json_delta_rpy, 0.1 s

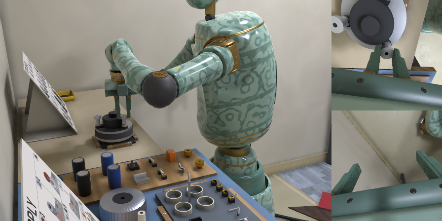R 35 -523 752, -2 -1 -100, 0 100 -1, 110. L 428 232 928, 0 0 -100, -98 -18 0, 23. Base. Camera 267 1376 1328, 1 -95 -32, -100 0 -3

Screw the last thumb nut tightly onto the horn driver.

{"left": {"grip": 0.30}}
